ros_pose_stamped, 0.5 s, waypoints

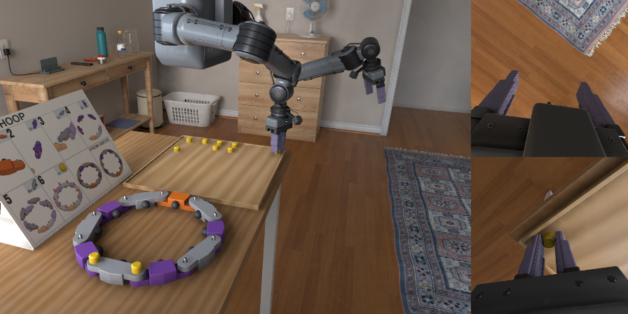R 368 -76 27, 0 0 -100, -32 -95 0, 21. L 639 354 159, 21 28 -94, 57 -81 -11, 94. Base. Camera 762 -1337 561, -37 84 -40, 91 41 2
right_pose: {position: {x: 0.3680, y: -0.0765, z: 0.0271}, orientation: {x: -0.986, y: 0.164, z: 0.001, w: 0.001}}
right_gripper: {position: 0.0207}
left_pose: {position: {x: 0.6393, y: 0.3540, z: 0.1590}, orientation: {x: -0.942, y: -0.286, z: -0.144, w: 0.103}}
left_gripper: {position: 0.0940}
base: {forward: 0.0000, left: 0.0000, turn_left: 0.000}

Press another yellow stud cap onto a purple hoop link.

right_pose: {position: {x: 0.3685, y: -0.0771, z: 0.0595}, orientation: {x: -0.986, y: 0.165, z: 0.001, w: 0.000}}
right_gripper: {position: 0.0000}
base: {forward: -0.0002, left: 0.0001, turn_left: 0.000}
